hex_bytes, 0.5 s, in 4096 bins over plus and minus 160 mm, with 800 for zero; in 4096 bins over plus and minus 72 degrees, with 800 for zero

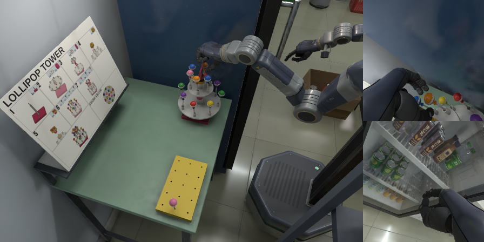R 581 797 1022, 11 98 17, -85 0 53, 0, tips 33 78 95, 29 110 122, 6 40 64, -10 37 59, -22 38 55. L 84 624 789, -33 93 17, 56 34 -76, 34, tips 15 -22 124, 24 -71 126, 7 -71 126, -10 -40 65, -21 -38 58. Base. Camera 1652, -1 78 63, 100 1 0

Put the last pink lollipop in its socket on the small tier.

800800800800800800FFF8008008008008008008008008008008008008008008005AD91366580E7C4798A438008008008008008008008008008008008008007F3807800800800
